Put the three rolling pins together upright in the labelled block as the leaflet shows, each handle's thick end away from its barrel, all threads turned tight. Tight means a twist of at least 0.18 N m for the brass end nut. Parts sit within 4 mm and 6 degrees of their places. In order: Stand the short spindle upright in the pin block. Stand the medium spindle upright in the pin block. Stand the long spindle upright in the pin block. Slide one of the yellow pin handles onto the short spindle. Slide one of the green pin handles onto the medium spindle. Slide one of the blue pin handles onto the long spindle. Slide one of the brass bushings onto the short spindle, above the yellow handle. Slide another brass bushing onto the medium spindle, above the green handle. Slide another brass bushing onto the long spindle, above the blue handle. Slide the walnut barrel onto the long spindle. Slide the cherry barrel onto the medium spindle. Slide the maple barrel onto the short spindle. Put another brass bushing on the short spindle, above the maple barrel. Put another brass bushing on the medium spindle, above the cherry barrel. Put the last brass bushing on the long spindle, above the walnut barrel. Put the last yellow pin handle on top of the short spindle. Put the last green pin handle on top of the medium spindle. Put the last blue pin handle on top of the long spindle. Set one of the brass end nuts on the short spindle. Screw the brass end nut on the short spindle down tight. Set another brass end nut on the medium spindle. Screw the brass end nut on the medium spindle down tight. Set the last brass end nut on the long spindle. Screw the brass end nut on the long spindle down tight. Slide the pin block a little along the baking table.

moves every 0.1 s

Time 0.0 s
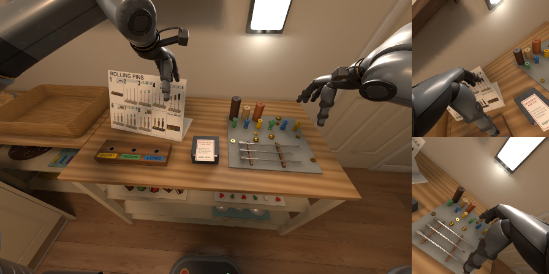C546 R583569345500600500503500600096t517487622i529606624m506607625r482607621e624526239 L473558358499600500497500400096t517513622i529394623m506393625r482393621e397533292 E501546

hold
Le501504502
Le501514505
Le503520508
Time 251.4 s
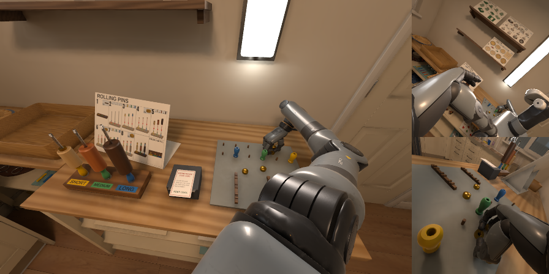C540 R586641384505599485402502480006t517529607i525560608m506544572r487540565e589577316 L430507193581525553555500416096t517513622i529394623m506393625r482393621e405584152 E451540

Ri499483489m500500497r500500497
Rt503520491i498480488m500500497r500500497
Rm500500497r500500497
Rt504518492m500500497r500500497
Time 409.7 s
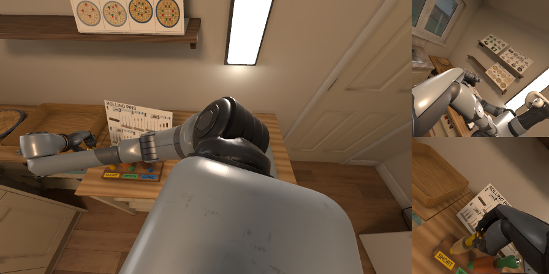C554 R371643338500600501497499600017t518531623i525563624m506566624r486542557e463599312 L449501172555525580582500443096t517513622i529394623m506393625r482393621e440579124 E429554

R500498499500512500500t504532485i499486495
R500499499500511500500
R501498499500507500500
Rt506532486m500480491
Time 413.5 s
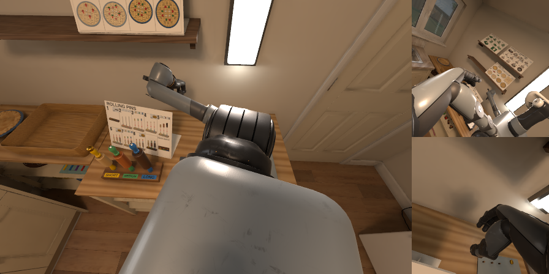C554 R466632413500600500540500592042t517517624i526576625m506576625r487540567e526603335 L449501172555525580582500443096t517513622i529394623m506393625r482393621e440579124 E429554

R548517516500506500500
R548517515501506499500
R548519512501506499500
R548519510500507500500
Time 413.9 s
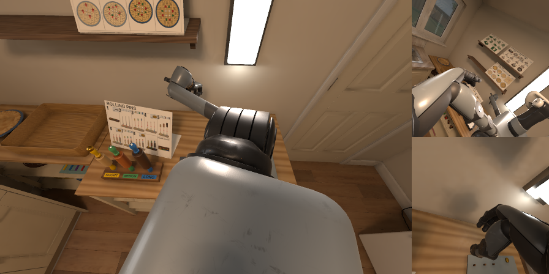C554 R487640419500600500548500588042t517517624i526576625m506576625r487540567e537604331 L449501172555525580582500443096t517513622i529394623m506393625r482393621e440579124 E429554

R548520507500507500500e522499489
R548521505500506500500e522498488
R548522503500506500500e520500486
R548523501500507500500e517501486
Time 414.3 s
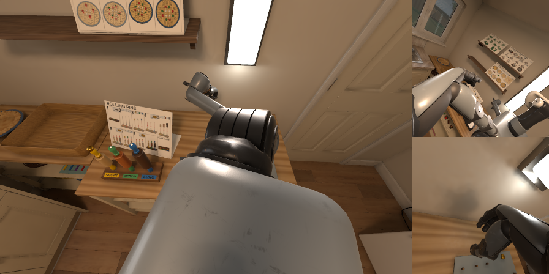C554 R508649422500600500556500583042t517517624i526576625m506576625r487540567e546604326 L449501172555525580582500443096t517513622i529394623m506393625r482393621e440579124 E429554

R547524498500507500500e516501485
R546523496501506500500e515501485
R546524494501506499500e514501485
R546525493500507500500e513501486
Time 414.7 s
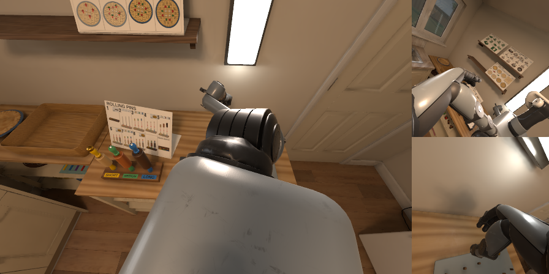C554 R529660420500600500564500577042t517517624i526576625m506576625r487540567e553604319 L449501172555525580582500443096t517513622i529394623m506393625r482393621e440579124 E429554

R545526491500506500500e512501485
R544526489500506500500e511501485
R544526487500506500500e509500485
R543526486500506500500e508500486
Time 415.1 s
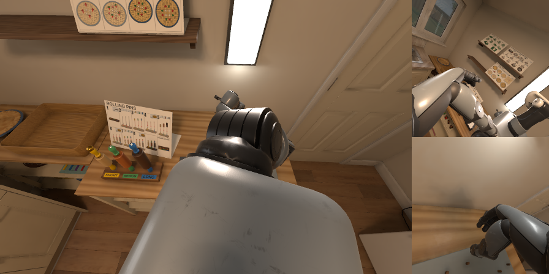C554 R549671415500600500571501570042t517517624i526576625m506576625r487540567e558604312 L449501172555525580582500443096t517513622i529394623m506393625r482393621e440579124 E429554

R543526485500506500500
R543526484501505500500
R543525483501505499500
R542525483500505499500
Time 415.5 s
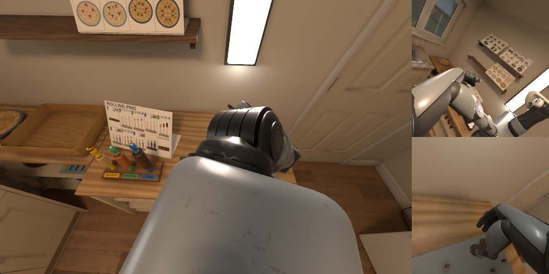C554 R568683408500600500577500564042t517517624i526576625m506576625r487540567e560605307 L449501172555525580582500443096t517513622i529394623m506393625r482393621e440579124 E429554

R541524484500505500500
R538521486500504500500
R529516490500503500500
R519510494
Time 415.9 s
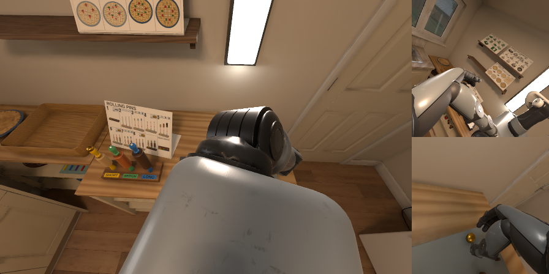C554 R584692402500600500580501559042t517517624i526576625m506576625r487540567e560605305 L449501172555525580582500443096t517513622i529394623m506393625r482393621e440579124 E429554

R509504497
hold
R500500500
hold
R499501501
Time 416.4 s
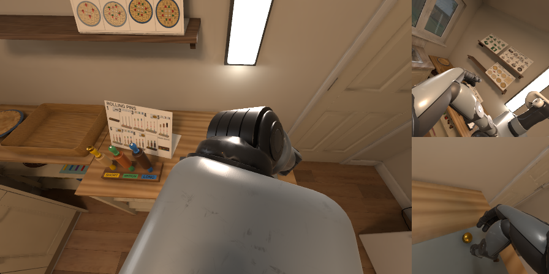C554 R587693401500600500581500559042t517517624i526576625m506576625r487540567e560605305 L449501172555525580582500443096t517513622i529394623m506393625r482393621e440579124 E429554

R498508501
R497516502
R497517503
R497515504
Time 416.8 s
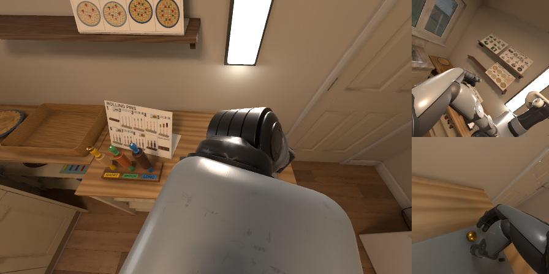C554 R586699402500600500581501559042t517517624i526576625m506576625r487540567e556607309 L449501172555525580582500443096t517513622i529394623m506393625r482393621e440579124 E429554

R498514505
R498512504
R499507502
hold
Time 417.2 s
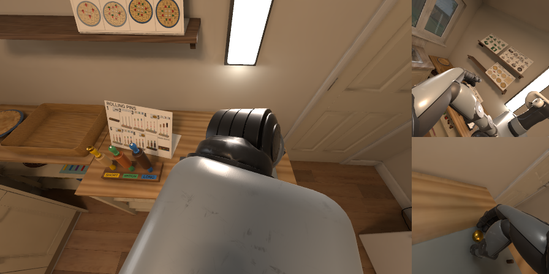C554 R585703404500600500581500559041t517517624i526575625m506575625r487540567e552608313 L449501172555525580582500443096t517513622i529394623m506393625r482393621e440579125 E429554

Ri500501500m500501500
hold
Rt500503500i500497500m500497500
Rt500509500i499491500m500491500
Rt500512500i499488500m500488500
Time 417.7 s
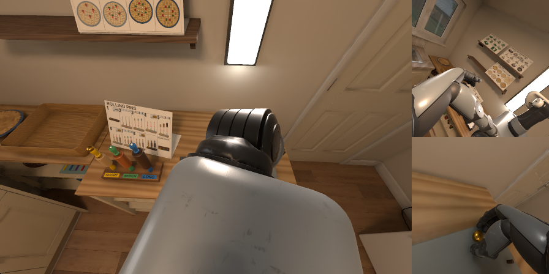C554 R585703404500600500581500559036t517520624i526573625m506572625r487540567e552608313 L449501172555525580582500443096t517513622i529394623m506393625r482393621e440579125 E429554

Rt500512500i499488500m500489500
Rt500504499i500497499m500498499
Rt501508497i500497498m500498498r500500498
Rt501513496i500494498m500496498r500500497
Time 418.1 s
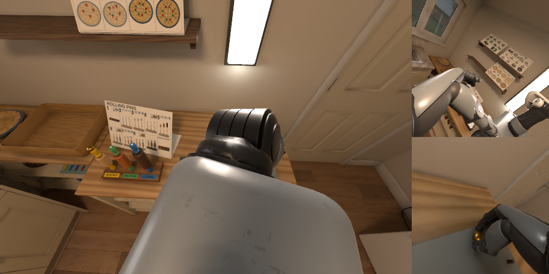C554 R585703404500600500581500559022t517527623i525566624m506565624r487540566e552608314 L449502172555524580582500443096t517513622i529394623m506393625r482393621e440579125 E429554

hold
Rm500495499r500500497
Rm500495498r500500497
Rr500500497
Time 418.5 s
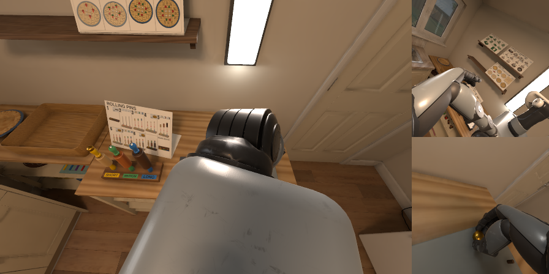C554 R585703404500600500581500559020t516528623i525565625m506564624r487540562e552608313 L449501172555525580582500443096t517513622i529394623m506393625r482393621e440579125 E429554

hold
Rr500500497
R500500499
R500492499
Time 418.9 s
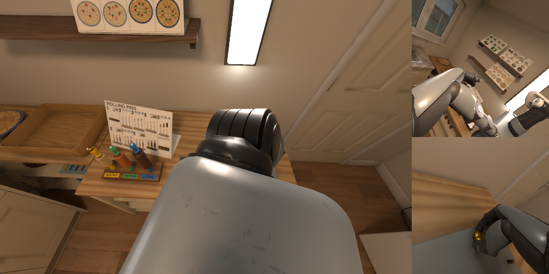C554 R585703404500600500581500559020t517528623i525565625m506564624r487540559e552608313 L449501172555525580582500443096t517513622i529394623m506393625r482393621e440579125 E429554

R498482499r500501498e517494488
R487474496
R474471491
R464471489i500494498r500502499
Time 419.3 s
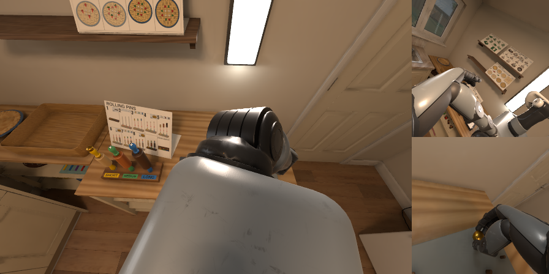C554 R579693402500600500581500559020t517529623i525565625m506564624r487541557e559606305 L449501172555525580582500443096t517513622i529394623m506393625r482393621e440579124 E429554

R457474487
R454477487
R453479487499499500500e501503487
R453480487499494500500e502501489
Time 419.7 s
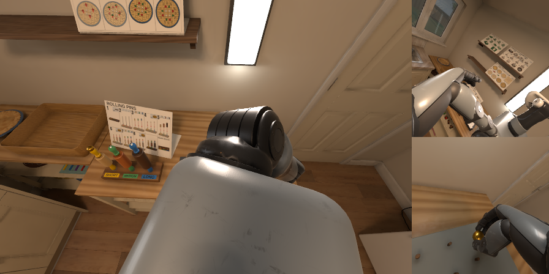C554 R560682396500600500580500560020t517528623i525565624m506564624r486543556e561607297 L449501172555525580582500443096t517513622i529394623m506393625r482393621e440579124 E429554

R453480488500489500500e503499489
R452481487500486501500
R452481487499485501500
R451482488499484500500
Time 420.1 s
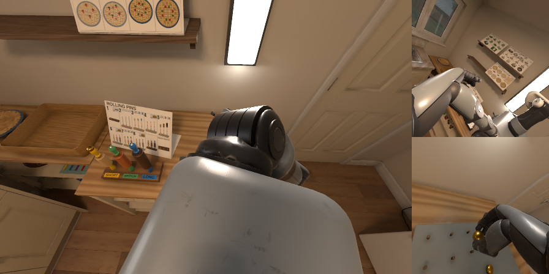C554 R539674391500600500567500574020t517528623i525565624m506564624r486543556e562607292 L449501172555525580582500443096t517513622i529394623m506393625r482393621e440579125 E429554

R451482488500483500500
R451483488500482501500e504497502
R453483489499482501500e504496506
R453483489499481500500e501498508
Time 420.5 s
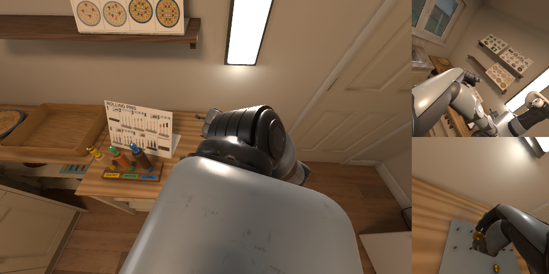C554 R517666386500600500545500589020t517528623i525565624m506564624r486543556e563606293 L449501172555525580582500443096t517513622i529394623m506393625r482393621e440579124 E429554

R454484489500481500500e500498510
R455485489500482501500e499498511
R457485490500482501500e498499513
R458486491500481500500e497499515
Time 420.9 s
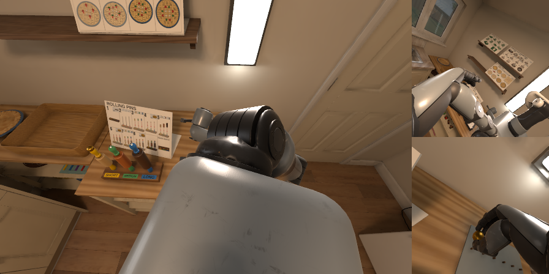C554 R497659381500600500518500598020t517528623i525565624m506564624r486543556e562606298 L449501172555525580582500443096t517513622i529394623m506393625r482393621e440579124 E429554

R458486491500481500500e496499517
R459486491500481501500e495498518
R460486490499482501500
R460486490499482501500
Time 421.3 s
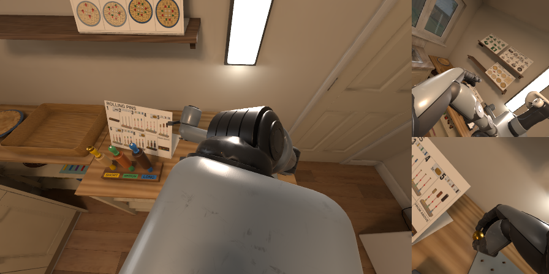C554 R479653377500600500490500599020t517528623i525565624m506564624r486543556e560605306 L449501172555525580582500443096t517513622i529394623m506393625r482393621e440579124 E429554

R462487491500481500500
R462488491500481500500
R463488491500482501500
R463488491500482501500e489495523
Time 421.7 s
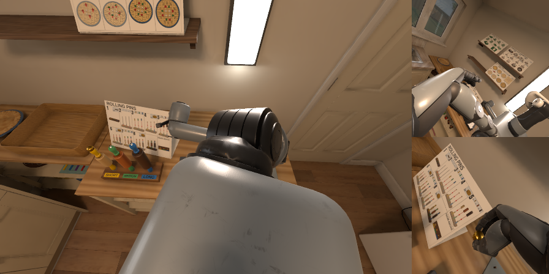C554 R462648373500600500462500593020t517528623i525565624m506564624r486543556e555605314 L449501172555525580582500443096t517513622i529394623m506393625r482393621e440579124 E429554

R464487491500481500500
R465488491500481500500
R465489490500482501500
R465489490499482501500
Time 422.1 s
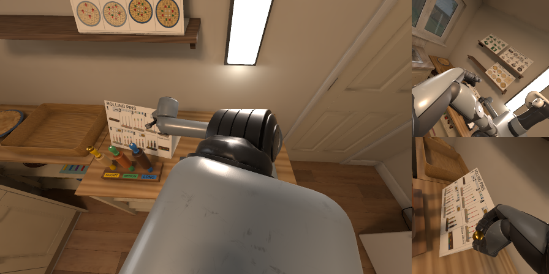C554 R446643369500600500437500578020t517528623i525565624m506564624r486543556e548603325 L449501172555525580582500443096t517513622i529394623m506393625r482393621e440579124 E429554

R466489490499481500500
R466489489500481501500
R466489489500482501500
R467489488500482500500
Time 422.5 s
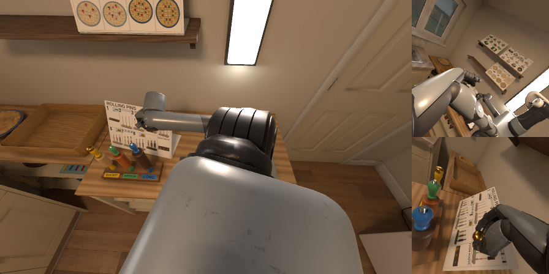C554 R430638364500600500418500557020t517528623i525565624m506564624r486543556e539601333 L449501172555525580582500443096t517513622i529394623m506393625r482393621e440579124 E429554

R467489487500481501500
R467490486500481501500
R467490485500482500500
R467490482500482500500
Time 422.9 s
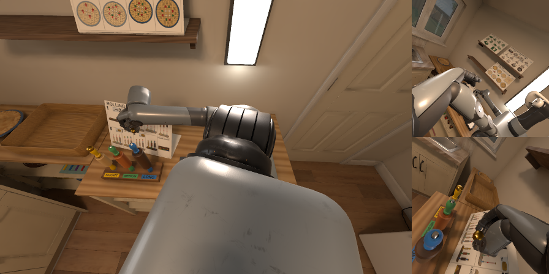C554 R415634358500600500405500531020t517528623i525565624m506564624r486543556e527598341 L449501172555525580582500443096t517513622i529394623m506393625r482393621e440579124 E429554

R467490480500482501500
R468491477499482501500
R470492476499483501500
R477494479500488501500
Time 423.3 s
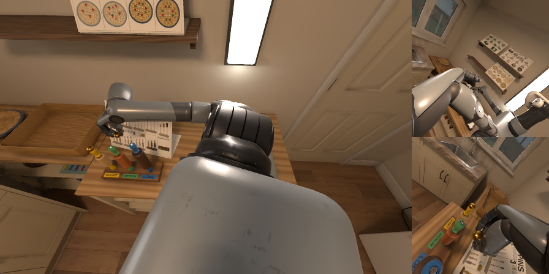C554 R401630348500600500400500505020t517528623i525565624m506564624r486543556e514595344 L449501172555525580582500443096t517513622i529394623m506393625r482393621e440579124 E429554

R484496484500493500500
R493498491500496500500
hold
R501499500
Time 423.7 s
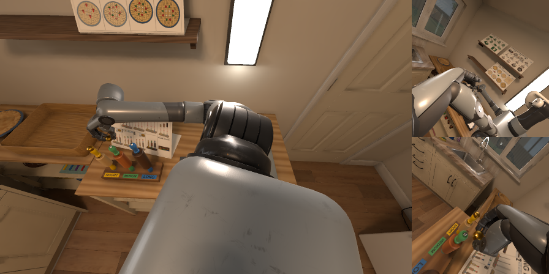C554 R397629344500600500400500497020t517528623i525565624m506564624r486543556e510595344 L449501172555525580582500443096t517513622i529394623m506393625r482393621e440579124 E429554

hold
R500500499
R500501492
R500502486
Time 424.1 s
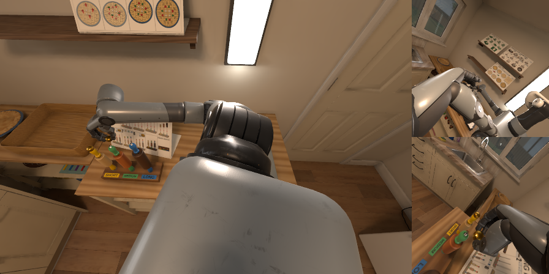C554 R397629342500600500400500497020t517528623i525565624m506564624r486543556e510596344 L449501172555525580582500443096t517513622i529394623m506393625r482393621e440579124 E429554

R500503485
R501504488
R501505494
R500505498500501500500
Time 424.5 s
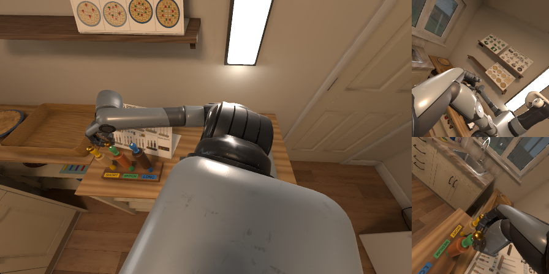C554 R397631338500600500400500497020t517528623i525565624m506564624r486543556e510597343 L449501172555525580582500443096t517513622i529394623m506393625r482393621e440579125 E429554

R500504500500505500500
R500503501500508500500
R500503500500512500500
R500503500500514500500
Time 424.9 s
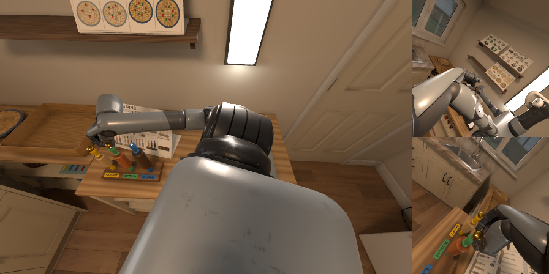C554 R397633338500600500400500509020t517528623i525565624m506564624r486543556e510600340 L449501172555525580582500443096t517513622i529394623m506393625r482393621e440579124 E429554

R500503500500511500500t502511497m500495498
R500502499500508500500
hold
hold
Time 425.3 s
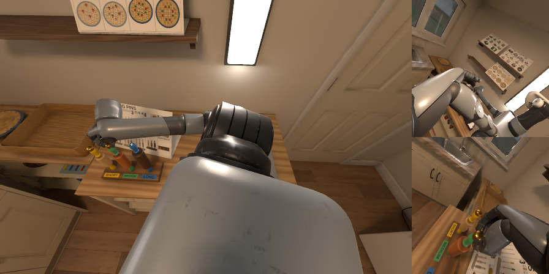C554 R397633338500600500402500522019t517529623i525565624m506564624r486543556e509602339 L449501172555525580582500443096t517513622i529394623m506393625r482393621e440579125 E429554

hold
hold
R500502501500508500500
R500502501500516500500
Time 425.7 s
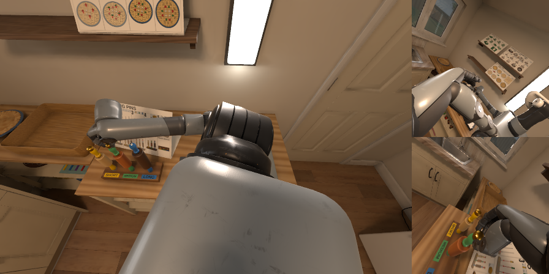C554 R397634338500600500404500527019t517529623i525565624m506564624r486543556e509603338 L449501172555525580582500443096t517513622i529394623m506393625r482393621e440579124 E429554

R499501500500519500500
R499499500500517500500
R500499500500510499500
hold
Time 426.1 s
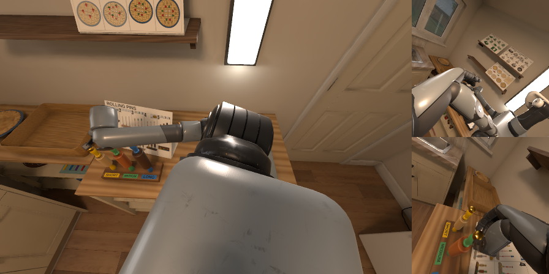C554 R397634338500600499412500548020t517529623i525565624m506564624r486543556e507606334 L449501172555525580582500443096t517513622i529394623m506393625r482393621e440579125 E429554

R500499500500501500500
hold
hold
R500499500500505500500
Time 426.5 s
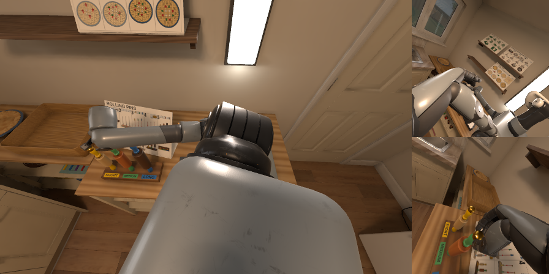C554 R397634338500600499413500549020t517529623i525565624m506564624r486543556e507606334 L449501172555525580582500443096t517513622i529394623m506393625r482393621e440579124 E429554

R500499500500513500500
R500499500500527500500
R500500501500539499500e475510481
R500500501500544499500
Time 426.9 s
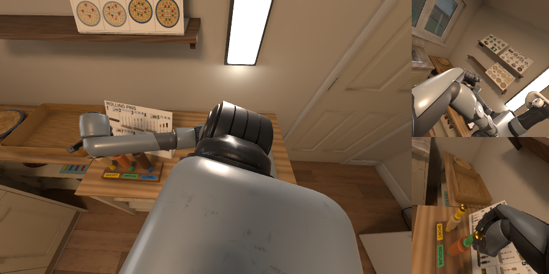C554 R397634338500600499437501578020t517528623i525565624m506564624r486543556e500610328 L449501172555525580582500443096t517513622i529394623m506393625r482393621e440579124 E429554

R500500501501546499500
R500500500501546499500
R500500500500542499500
R501500500500526499500
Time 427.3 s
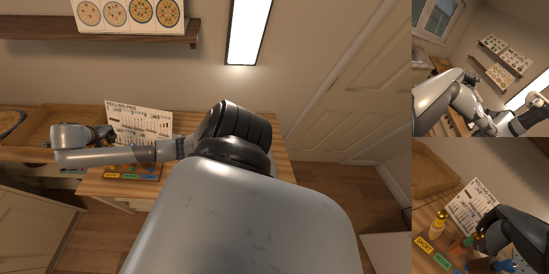C554 R397634338500600499499501600020t517528623i525565624m506564624r486543556e485611316 L449501172555525580582500443096t517513622i529394623m506393625r482393621e440579125 E429554

R501500500
Rt500511497
hold
hold
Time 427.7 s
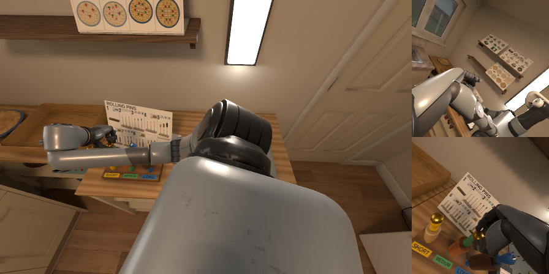C554 R397634338500600499507501600020t517529623i525565624m506564624r486543556e482611315 L449501172555525580582500443096t517513622i529394623m506393625r482393621e440579124 E429554

hold
R499500500
R499501501
hold
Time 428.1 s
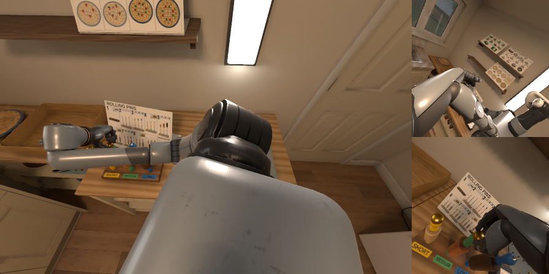C554 R397634338500600499507501600019t516529623i525565624m506564624r486543556e482611315 L449501172555525580582500443096t517513622i529394623m506393625r482393621e440579125 E429554

hold
hold
hold
Rt501505499i500497499m500497499
R500501500500499500500t501500500i500499500m500499500
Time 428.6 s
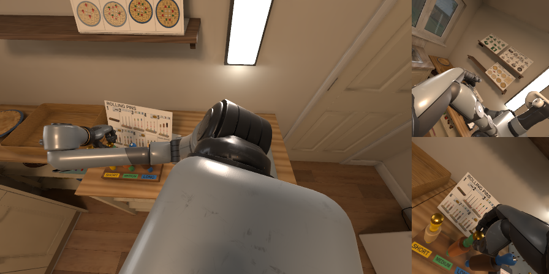C554 R397634339500600499507501600020t517528623i525565624m506564624r486543556e482611315 L449501172555525580582500443096t517513622i529394623m506393625r482393621e440579125 E429554

R500501500500498500500t500499500i500501500m500501500e503499505
R501501500500497500500t500499500i500502500m500502500
R500500500500496500500t500499500i500503500m500503500
R500500500500492500500t500498500i500503500m500503500
